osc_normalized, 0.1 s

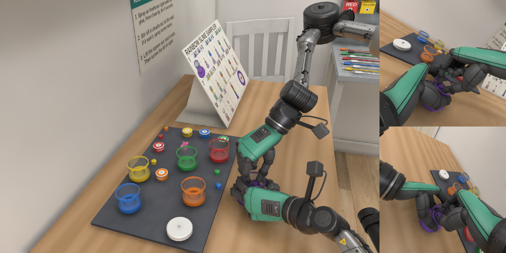R 444 -104 57, 1 0 -100, 91 42 1, 3, tips 15 33 124, 16 57 125, 6 44 67, -10 41 60, -22 41 54. L 445 -115 39, 9 -93 -36, -99 -10 2, 40, tips 15 -17 124, 24 -70 125, 6 -74 125, -10 -43 55, -22 -42 51. Base. Camera 536 456 558, 9 -84 -53, -100 -7 -4

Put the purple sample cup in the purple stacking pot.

[0.000, 0.000, 0.000, 0.000, 0.000, 0.000, 0.80, 0.001, -0.006, 0.004, 0.001, 0.006, 0.004, 0.000, 0.000, 0.000, 0.000, 0.000, 0.000, 0.000, 0.000, 0.000, 0.000, 0.000, 0.000, 0.000, 0.000, 0.000, 0.47, 0.000, 0.000, 0.000, 0.000, 0.000, 0.000, 0.000, 0.000, 0.000, 0.000, 0.000, 0.000, 0.000, 0.000, 0.000, 0.000, 0.000, 0.000]
